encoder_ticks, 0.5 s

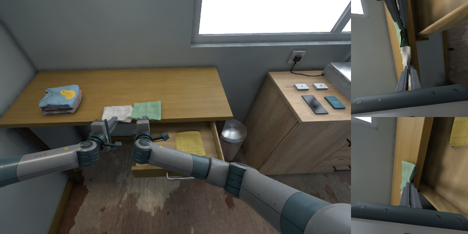R joints 36 2 -72 90 -28 -75 -15, 677 116 856, 91 8 -40, -40 -1 -92, 3. L joints 46 52 -86 112 -20 -55 8, 676 262 856, 91 -9 -41, -41 0 -91, 7. Torso joints 767. Base. Head -3 49. Camera 133 -2 1489, 66 -3 -75, -5 -100 0
2454,2074,1226,3071,1730,1199,1880,3,2576,2641,1065,3321,1817,1417,2137,7,767,0,0,2048,2015,2603

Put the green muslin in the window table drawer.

2452,2077,1214,3068,1726,1201,1896,0,2568,2638,1064,3317,1807,1414,2139,6,767,0,0,2048,2015,2603
